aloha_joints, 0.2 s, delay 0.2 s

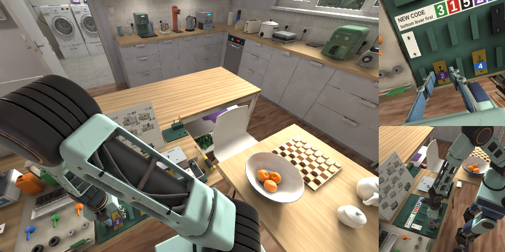R joints -52 44 -3 117 7 19 37, 298 321 41, -1 0 -100, 11 -99 0, 44. Torso joints 430. Base. Camera -4 104 771, 67 -27 -69, -37 -93 0
[-0.910, 0.764, -0.047, 2.048, 0.119, 0.338, 0.648, 0.32, 0.430, 0.000, 0.000, 0.000]

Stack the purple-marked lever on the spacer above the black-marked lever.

[-0.907, 0.776, -0.044, 2.045, 0.118, 0.327, 0.644, 0.32, 0.430, 0.000, 0.000, 0.000]
